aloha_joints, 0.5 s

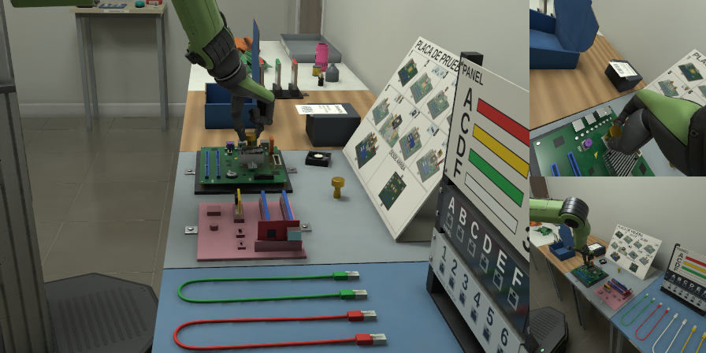R joints -53 102 120 -24 94, 379 -354 872, -2 0 -100, 98 18 -2, 10, tips 16 29 124, 16 63 125, 6 45 70, -11 43 62. Torso joints 728. Base. Camera -95 -1434 1273, 39 83 -39, 91 -42 2
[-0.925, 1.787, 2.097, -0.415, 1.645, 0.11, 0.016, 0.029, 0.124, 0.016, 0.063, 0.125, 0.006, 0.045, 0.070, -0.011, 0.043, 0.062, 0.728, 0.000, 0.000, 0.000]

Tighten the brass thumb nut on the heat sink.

[-0.926, 1.789, 2.099, -0.417, 1.647, 0.16, 0.005, 0.027, 0.124, 0.027, 0.065, 0.125, 0.006, 0.045, 0.069, -0.011, 0.042, 0.062, 0.728, 0.000, 0.000, 0.000]
